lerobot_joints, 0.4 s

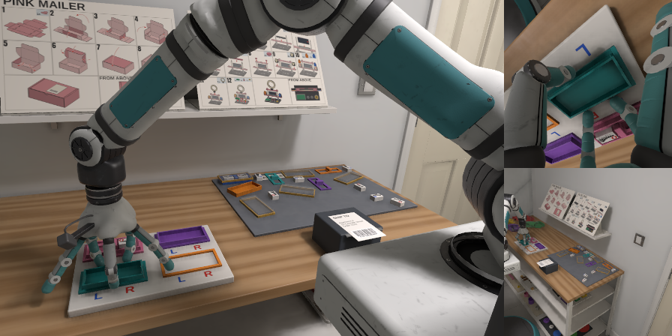R joints -51 47 84 0 50 51, 451 477 36, -1 -1 -100, 100 -1 -1, 65, tips 0 -40 147, 106 -34 135, 24 33 147, -24 33 147, -101 -33 138. Torso joints 701. Base. Camera -149 446 453, 87 -36 -34, -37 -93 4
{"j1.pos": -50.5, "j2.pos": 46.6, "j3.pos": 83.9, "j4.pos": 0.3, "j5.pos": 49.9, "j6.pos": 50.9, "grip.pos": 41, "thumb_x.pos": 0.0, "thumb_y.pos": -39.5, "thumb_z.pos": 147.3, "index_x.pos": 105.9, "index_y.pos": -34.1, "index_z.pos": 135.4, "middle_x.pos": 24.2, "middle_y.pos": 33.4, "middle_z.pos": 146.8, "ring_x.pos": -23.7, "ring_y.pos": 32.9, "ring_z.pos": 147.0, "little_x.pos": -101.4, "little_y.pos": -33.0, "little_z.pos": 137.9, "t1.pos": 701.4, "forward.pos": 0.0, "left.pos": 0.0, "turn_left.pos": 0.0}

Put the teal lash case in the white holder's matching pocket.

{"j1.pos": -50.5, "j2.pos": 45.8, "j3.pos": 83.8, "j4.pos": 0.3, "j5.pos": 50.8, "j6.pos": 50.9, "grip.pos": 36, "thumb_x.pos": 0.0, "thumb_y.pos": -32.5, "thumb_z.pos": 147.3, "index_x.pos": 112.9, "index_y.pos": -37.1, "index_z.pos": 129.4, "middle_x.pos": 23.9, "middle_y.pos": 32.2, "middle_z.pos": 146.9, "ring_x.pos": -19.8, "ring_y.pos": 28.0, "ring_z.pos": 147.0, "little_x.pos": -112.4, "little_y.pos": -37.0, "little_z.pos": 128.9, "t1.pos": 701.5, "forward.pos": -0.1, "left.pos": 0.1, "turn_left.pos": 0.0}
